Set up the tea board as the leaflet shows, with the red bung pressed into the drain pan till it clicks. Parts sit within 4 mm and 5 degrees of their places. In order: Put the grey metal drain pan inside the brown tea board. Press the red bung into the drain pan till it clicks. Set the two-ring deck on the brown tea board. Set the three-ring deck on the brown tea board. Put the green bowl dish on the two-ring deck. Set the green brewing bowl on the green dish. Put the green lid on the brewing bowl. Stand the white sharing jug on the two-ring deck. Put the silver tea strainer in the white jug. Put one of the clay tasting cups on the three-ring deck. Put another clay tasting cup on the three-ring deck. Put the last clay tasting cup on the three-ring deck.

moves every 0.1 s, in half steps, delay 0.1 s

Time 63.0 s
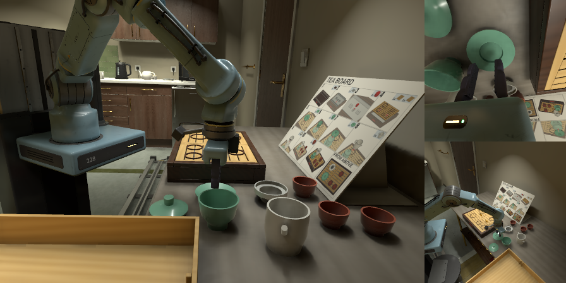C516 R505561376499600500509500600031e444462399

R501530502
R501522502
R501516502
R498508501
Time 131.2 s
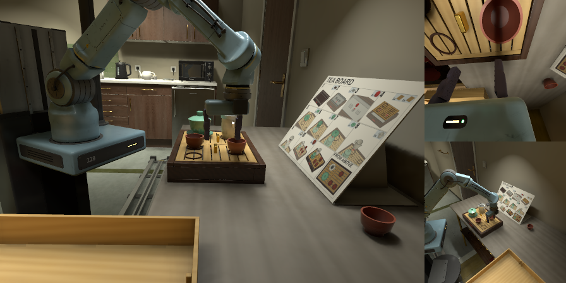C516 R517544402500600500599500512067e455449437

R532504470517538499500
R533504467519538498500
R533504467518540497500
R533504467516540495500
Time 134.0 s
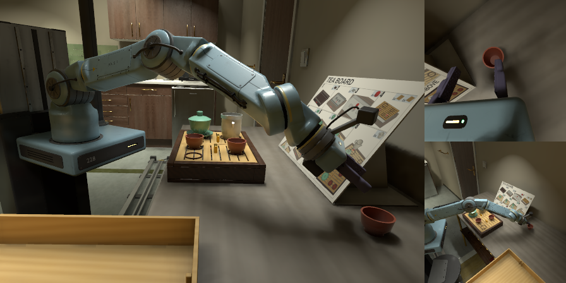C516 R570549347573559465456501410067e471494413

R520512477491526489500
R513514485492518493500
R509516493495510496500
R505512496
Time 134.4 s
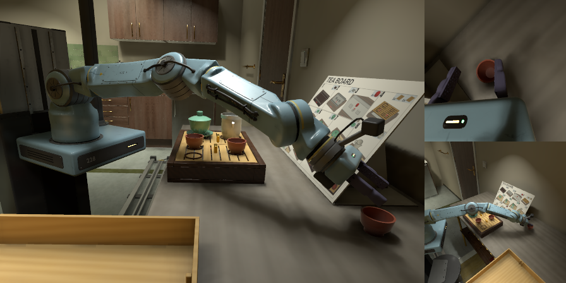C516 R574552342569552450441501419067e476507417

R502508499499502498500
hold
hold
hold
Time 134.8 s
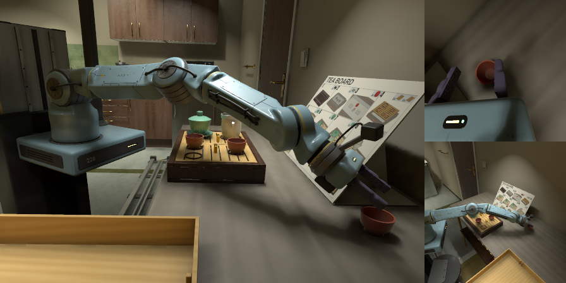C516 R574554342569551448440501420067e477510418

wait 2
R499516496
R497532492498500501500
R497540492
R500534500
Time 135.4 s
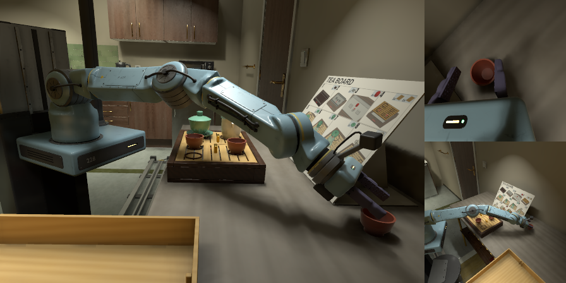C516 R574558341569551448440500420067e477512417

R501526502
R501518502
hold
hold
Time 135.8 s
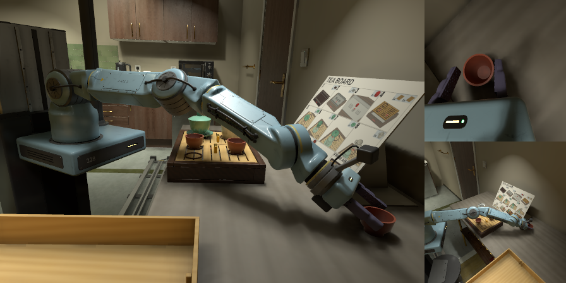C516 R574563341569551448440500420067e476517416

R500500500
hold
R500500500500500500460
R500500500500500500460
R500500500500500500460
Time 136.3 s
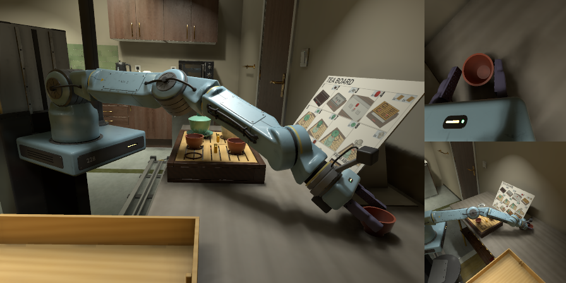C516 R574563341569551448440500420061e476517416

R500500500500500500460
R500500500500500500490
R500500500500500500490
R500500500500500500490
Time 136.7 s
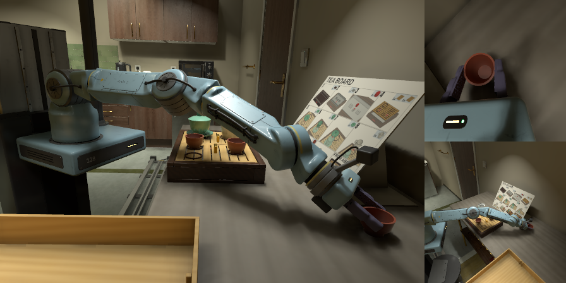C516 R574563341569551448440500420051e476517416

hold
R500498500
R500484500
R500470500
R493470501
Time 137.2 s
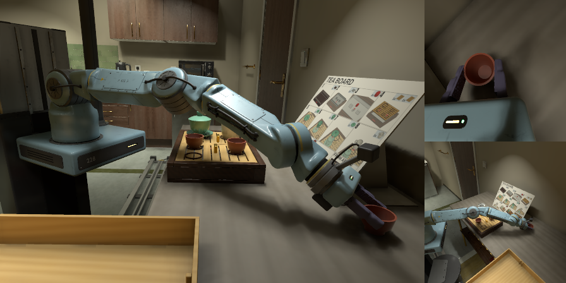C516 R574561341569551448440500420051e476516416

R488482507500496500500
R485486509500494500500
R486486511500494500500
R485488509500494500500
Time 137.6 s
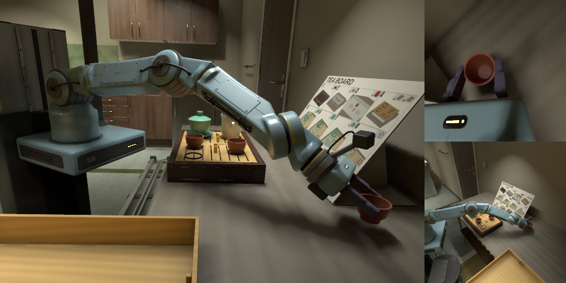C516 R571557342570550450442500419051e475505415

R486486511500494500500
R483490511503494500500
R485494514503492500500
R486494511500490500500
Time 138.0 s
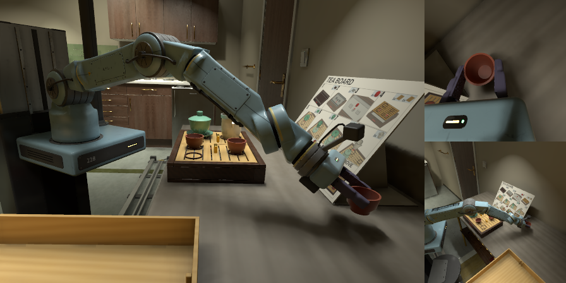C516 R568555345572551453446500416051e468495407

R485492514500490500500
R485494514500492500500
R484494512500492500500
R484496512502492499500
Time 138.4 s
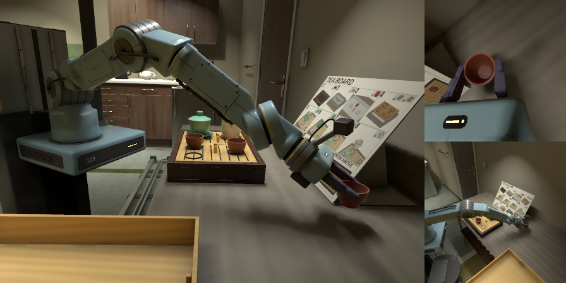C516 R565553348575551458452500412051e460490398

R486498511502492499500
R479498516500488500500
R461494531500480500500
R442490545500470500500
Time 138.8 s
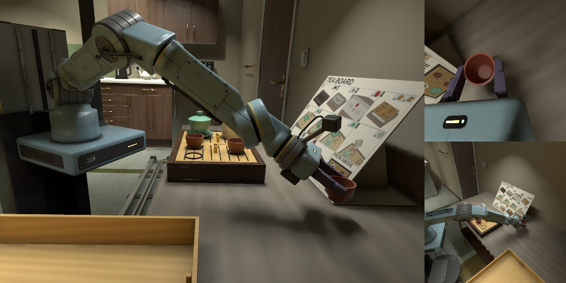C516 R560552352579550465459500409051e453488391

R432488553500466500500
R430490557502464499500
R430490557502462499500
R430492557501462502500
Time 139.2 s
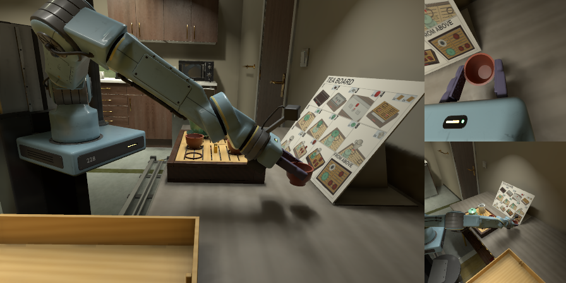C516 R546549363586550486484500401051e433484377

R429492558501464502500
R429494558501464502500
R426494555502464499500
R426494558502462499500
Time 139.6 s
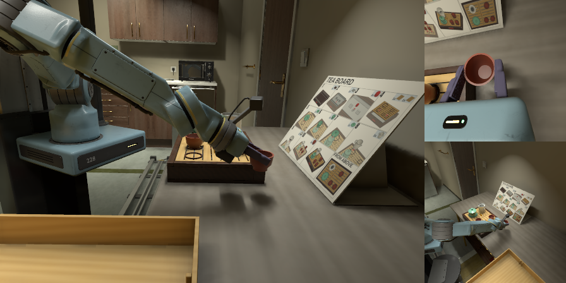C516 R530547376586550510511500401051e415483369

R426494558501462502500
R426494558501464502500
R429492555501466502500
R431494551501466502500
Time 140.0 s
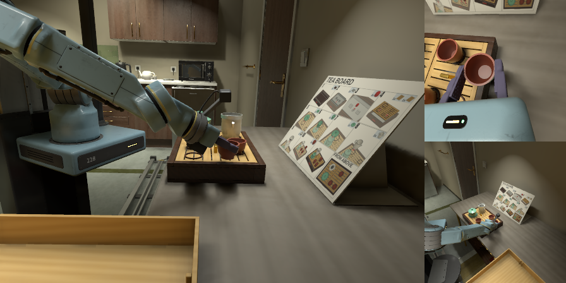C516 R513545388581550532537499407051e401483365

R438496548501468502500
R447496539501474502500e466504496
R457496533501480502500
R464498525501484502500
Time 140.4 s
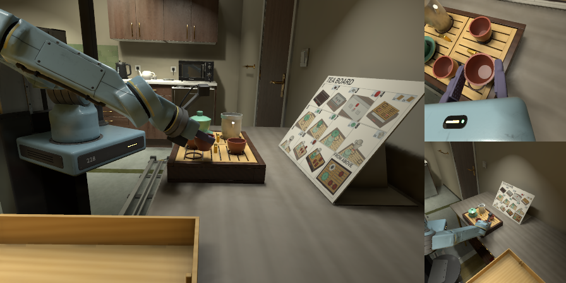C516 R501543397572550549556499417051e391482364

R476500518
R483500511
R491500507
hold
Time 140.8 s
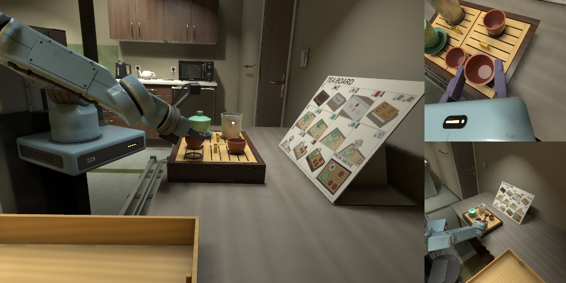C516 R496543401569550552560500420051e388482364

R498500501
hold
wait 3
R501512502499498498500
R500526503
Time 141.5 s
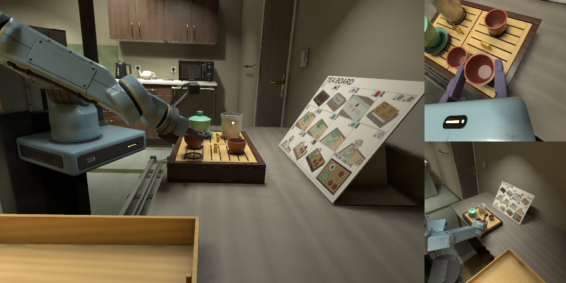C516 R495543401569550552561500420051e387481364

R500528503499500498500
R498524504
R500518503
R500512500
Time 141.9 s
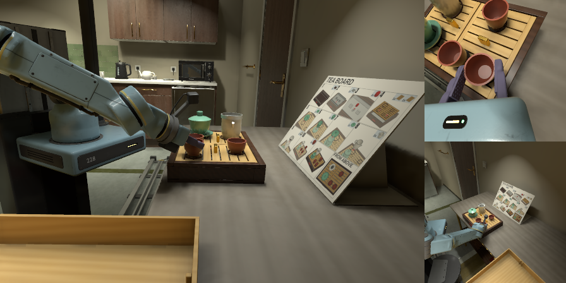C516 R495549402569550552561499421051e388486363

R500506500
hold
hold
R500502500499500498510
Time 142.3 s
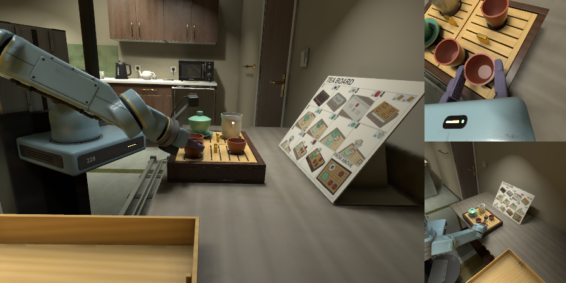C516 R495550402569550552561499421051e388487362

hold
R500500500500500500500
hold
R502500499
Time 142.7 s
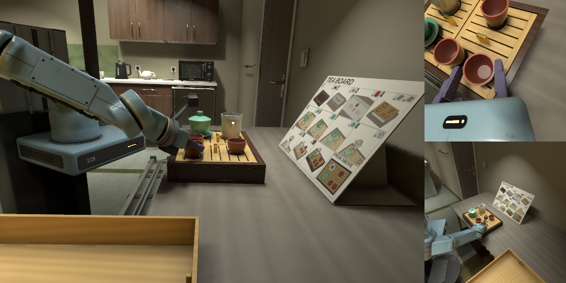C516 R495550402569550552561498421061e388487362

R502500496
R502492496
R502476499
R495456504
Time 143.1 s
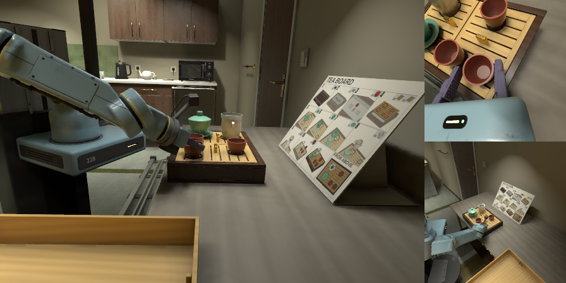C516 R496549401569550552561498421061e388487363

R485438509
R472430516
R462432522
R457438526
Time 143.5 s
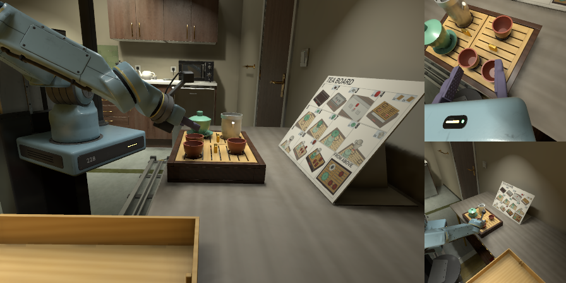C516 R491535404569550552561498421061e384476367

R458446525
R465456520e459470522
R471464518e464478518
R475472514e472482516
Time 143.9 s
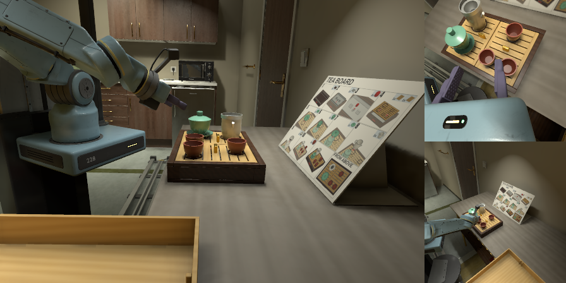C516 R482524409569550552561498421061e374466373

R483480511e481486512
R489488506e488492507
Re494498502
hold
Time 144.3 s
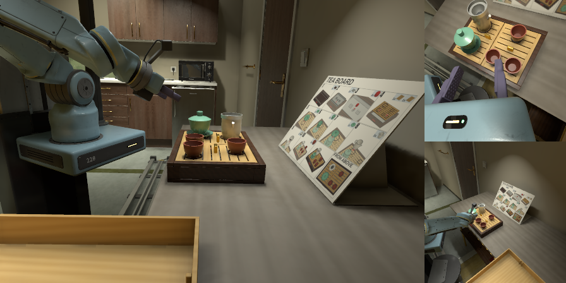C516 R479520411569550552561498421061e369463375

hold
hold
hold
hold
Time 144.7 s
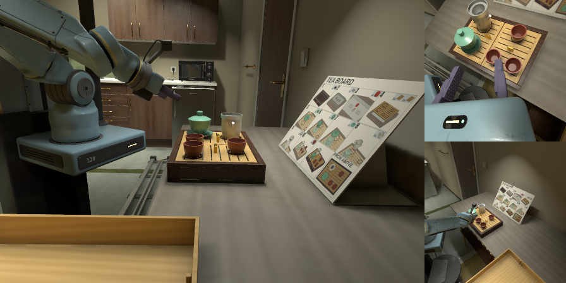C516 R479520411569550552561498421061e369463375

hold
hold
hold
hold
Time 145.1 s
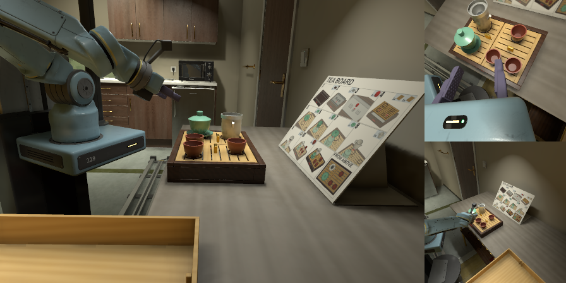C516 R479520411569550552561498421061e369463375

done
